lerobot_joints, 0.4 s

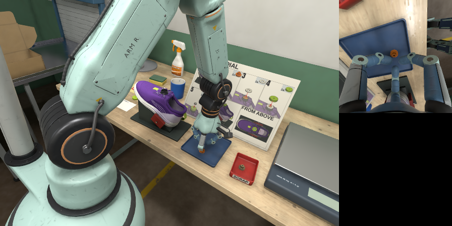R joints 18 27 125 4 23 -157, 368 -125 44, 0 0 -100, -70 71 0, 16, tips 0 -16 132, 14 8 133, -14 8 132. Torso joints 306. Base. Camera -149 -314 572, 67 45 -59, 60 -80 6
{"j1.pos": 18.2, "j2.pos": 27.4, "j3.pos": 124.8, "j4.pos": 4.3, "j5.pos": 22.5, "j6.pos": -156.6, "grip.pos": 11, "thumb_x.pos": 0.0, "thumb_y.pos": -16.1, "thumb_z.pos": 132.4, "index_x.pos": 14.3, "index_y.pos": 8.0, "index_z.pos": 132.5, "middle_x.pos": -13.8, "middle_y.pos": 7.6, "middle_z.pos": 132.3, "t1.pos": 306.4, "forward.pos": 0.0, "left.pos": 0.0, "turn_left.pos": 0.0}

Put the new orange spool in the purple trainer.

{"j1.pos": 18.2, "j2.pos": 29.3, "j3.pos": 124.2, "j4.pos": 4.5, "j5.pos": 21.2, "j6.pos": -156.9, "grip.pos": 12, "thumb_x.pos": 0.0, "thumb_y.pos": -17.0, "thumb_z.pos": 132.4, "index_x.pos": 14.4, "index_y.pos": 8.4, "index_z.pos": 132.5, "middle_x.pos": -14.8, "middle_y.pos": 8.6, "middle_z.pos": 132.3, "t1.pos": 306.4, "forward.pos": -0.1, "left.pos": 0.0, "turn_left.pos": 0.0}
